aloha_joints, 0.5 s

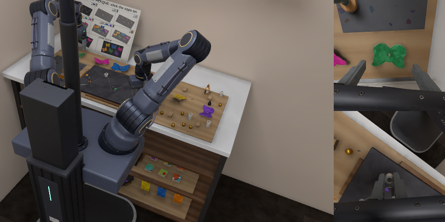R joints 15 29 44 125 -48 55 23, 337 -116 934, 0 0 -100, -64 77 0, 16. L joints 19 51 6 54 -26 71 -15, 607 394 920, 0 0 -100, 14 99 1, 95. Torso joints 524. Base. Camera -795 -530 1905, 74 18 -65, 34 -93 13
[0.328, 0.898, 0.113, 0.936, -0.455, 1.240, -0.267, 0.86, 0.257, 0.503, 0.760, 2.187, -0.836, 0.956, 0.401, 0.15, 0.524, 0.000, 0.000, 0.000]

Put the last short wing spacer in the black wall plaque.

[0.329, 0.896, 0.114, 0.937, -0.455, 1.241, -0.267, 0.86, -0.088, 0.803, 0.717, 1.875, -0.887, 1.091, 0.619, 0.12, 0.523, 0.000, 0.000, 0.000]
